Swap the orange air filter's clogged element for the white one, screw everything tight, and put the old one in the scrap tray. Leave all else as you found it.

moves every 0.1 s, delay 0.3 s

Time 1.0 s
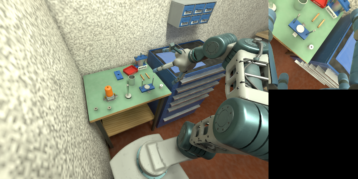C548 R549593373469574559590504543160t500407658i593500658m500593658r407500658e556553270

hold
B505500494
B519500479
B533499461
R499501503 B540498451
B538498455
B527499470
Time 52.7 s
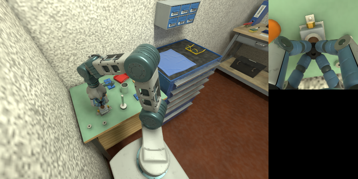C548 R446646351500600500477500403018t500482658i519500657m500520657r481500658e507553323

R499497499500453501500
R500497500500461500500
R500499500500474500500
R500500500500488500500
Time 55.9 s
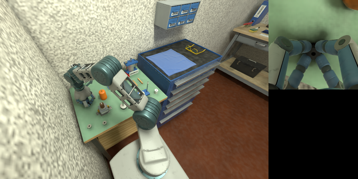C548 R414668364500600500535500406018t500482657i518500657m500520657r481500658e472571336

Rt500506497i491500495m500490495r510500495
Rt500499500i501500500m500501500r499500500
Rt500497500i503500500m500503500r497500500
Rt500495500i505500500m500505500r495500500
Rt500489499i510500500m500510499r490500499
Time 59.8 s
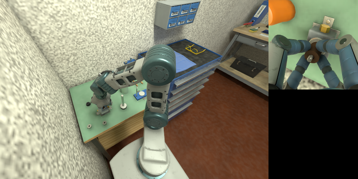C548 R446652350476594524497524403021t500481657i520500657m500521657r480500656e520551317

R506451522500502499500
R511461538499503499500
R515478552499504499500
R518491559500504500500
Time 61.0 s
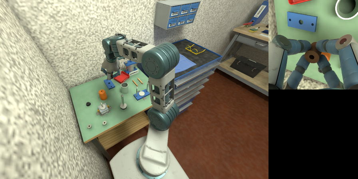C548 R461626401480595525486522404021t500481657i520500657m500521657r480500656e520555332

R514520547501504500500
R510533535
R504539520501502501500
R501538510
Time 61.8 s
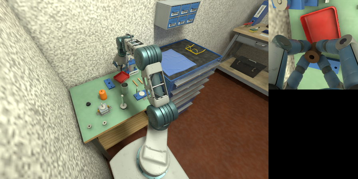C548 R470644434482595526477522405021t500481657i520500657m500521657r480500656e514567354

hold
hold
R500513501
R500526502
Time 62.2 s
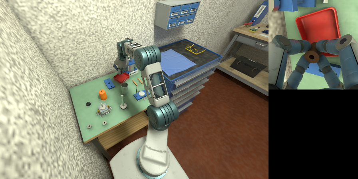C548 R470648434482595527477522405021t500481657i520500657m500521657r480500656e514568354

R500533501
R500532500
R501526499
R500517500
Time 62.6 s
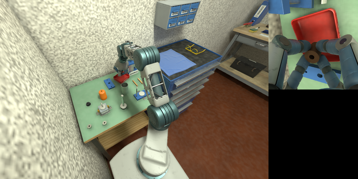C548 R470657434482595527477522405021t500481657i520500657m500521657r480500656e513570356

R500508500
Ri488500494m501487494
hold
hold
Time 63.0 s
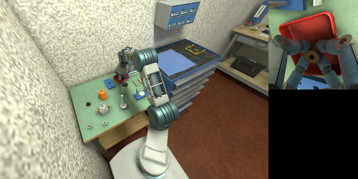C548 R470665434482595527477523405021t500481657i520500657m500521657r480500656e512573359

Rt500503498i494500497m500493497r505500498
Rt500501500i501500500m500501500r501500500
Rt500498500i502500500m500502500r498500500
Rt500496500i504500500m500504500r496500500
Rt500493500i506500500m500506500r493500500
Rt500493500i508500500m500506500r493500500
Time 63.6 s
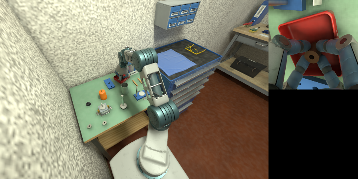C548 R470665434482595527477523405023t500480657i521500657m500522657r479500657e512573359

Ri509500501m500504500r496500500
Ri508500501
R500494500t500499501i506500502r500500501
R500483500
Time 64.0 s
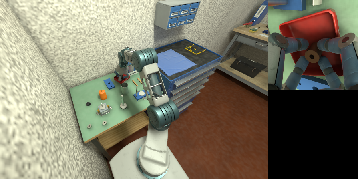C548 R470665434482595527477523405036t500473657i526500656m500528657r473500657e512573359

R500468500500500500500i499500501
R501453499i497500500e507489489
R505444497500502500500t500497500i499500500m500503501r497500500
R512440493500503500500
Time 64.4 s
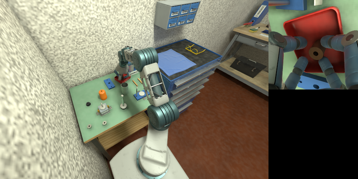C548 R470660434482595527477522405039t500471658i533500658m500529657r472500658e512570357

R521447486500506501500r497500500
R534460478500510501500m500501500
R545476472500513502500
R550489468500514502500
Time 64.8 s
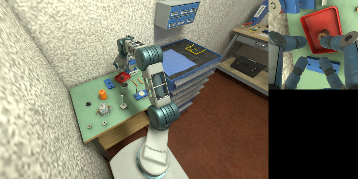C548 R474636432483594528474523406043t500469658i531500658m500531658r470500658e518563348

R553498466499515502500
R554500465500515503500
R554500465500516503500
R554500465500516503500
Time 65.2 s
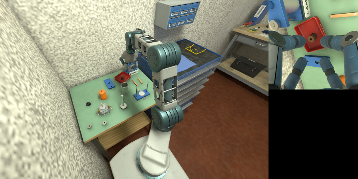C548 R493628420486594532456523413044t500468658i531500658m500531658r469500658e532554332

R553501466500515503500
R553501466500515503500e528498457
R552504466501514503500e525499459
R550511467501514503500
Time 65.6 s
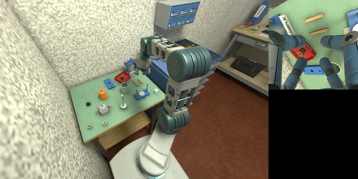C548 R516628406489593536436521426044t500468658i531500658m500531658r469500658e545551313

R541523474500512503500
R528535482500508502500
R517541490500504501500
R508541494500502500500
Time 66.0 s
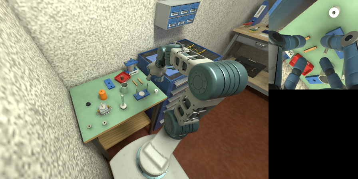C548 R538631392492591540421519442044t500468658i531500658m500531658r469500658e554551297

R503534497500501500500
R501524499
R500514500
hold
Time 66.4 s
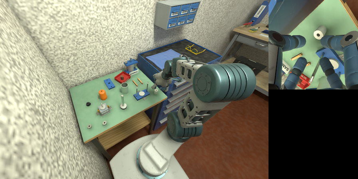C548 R544648388493591540417517446044t500468658i531500658m500531658r469500658e554551301

hold
hold
hold
R499507507
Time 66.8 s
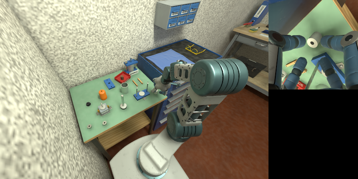C548 R544653388493591540417517447044t500468658i531500658m500531658r469500658e554551304

R498515513
R498521513
R499522507
R500520503
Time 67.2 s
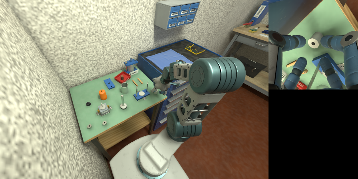C548 R544656390493591540417517446044t500468658i531500658m500531658r469500658e553551309

R500516501
R500509500
hold
Ri501500500
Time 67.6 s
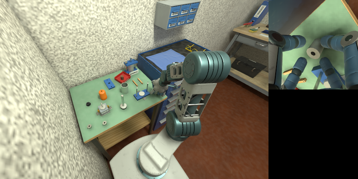C548 R544665393493591540417517446044t500468658i531500658m500531658r469500658e552552317

Rt500507500i493500500m500494500r507500500
Rt500513500i487500500m500488500r513500500
Rt500513500m500488500r513500500
Ri489500500m500488500r511500500
Rt500502498i496500497m500496497r504500497
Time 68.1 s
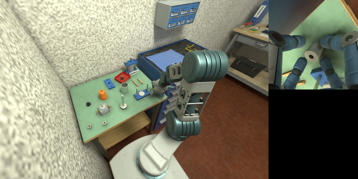C548 R544666392493591540417518447039t500471658i529500658m500529658r471500658e552553318

Rt500505496i491500494m500492495r509500494
Rt500508495i487500492m500488492r514500491
Rt500507496r513500493
Ri488500494m500489494r512500494
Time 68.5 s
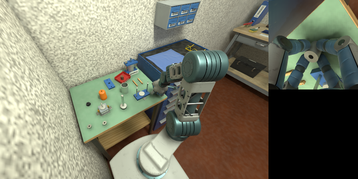C548 R544665392493591540417518447023t500479658i521500658m500521658r479500659e552552318

Rr511500495
hold
R500498500
R500489500
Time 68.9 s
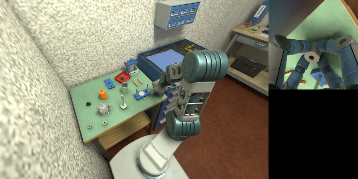C548 R544666392493591540417518447021t500481656i520500657m500521656r480500657e552553318

R500476500
R499460499e506496469
R497448499
R493441497499499500500
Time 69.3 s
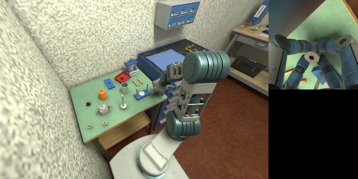C548 R544661392493591541417518447021t500481656i520500657m500521656r480500657e552552314

R486441495499497500500
R474449490499495500500
R462460485498493499500
R450477481497491499500
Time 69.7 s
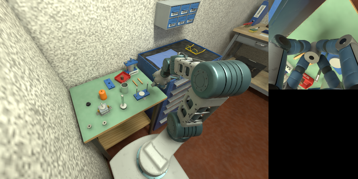C548 R541637391493591540418518445021t500481656i520500657m500521656r480500657e554551298

R443492478497490499500
R442499476498490499500
R442500476498489499500
R441500476498489499500
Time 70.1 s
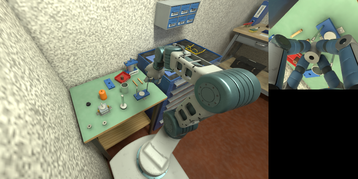C548 R521626383489592537426517435021t500481656i520500657m500521656r480500657e555552293

R441501476498489499500
R442500475498489500500
R442500475498489500500
R442500476498490500500
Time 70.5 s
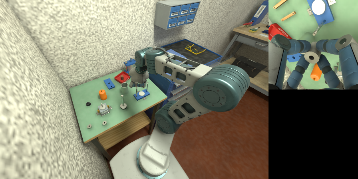C548 R496626372486593533437517424021t500481656i520500657m500521656r480500657e554553299

R441500476498490500500
R442500476499489500500
R445501477499489500500t500505498i487500494m501489495
R452506480499491501500
